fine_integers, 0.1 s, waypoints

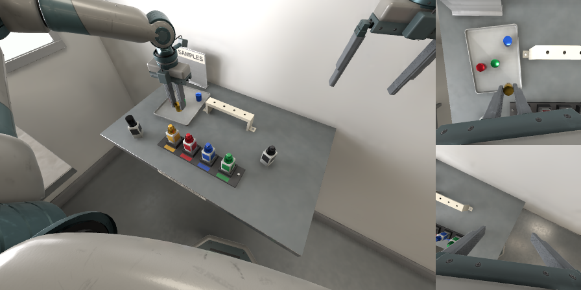R 584 -242 268, 0 0 -100, 0 -100 0, 128. L 591 294 79, 1 0 -100, -13 -99 0, 27. Base. Camera 127 18 536, 56 14 -81, 25 -97 0
58371,-24176,26822,31406,-16,-34,12800,59148,29400,7851,31328,-2113,104,2680,0,0,0

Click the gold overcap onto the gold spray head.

58328,-24258,26826,31408,-17,-8,12800,52226,27991,13560,31391,-934,61,49,7,11,-5
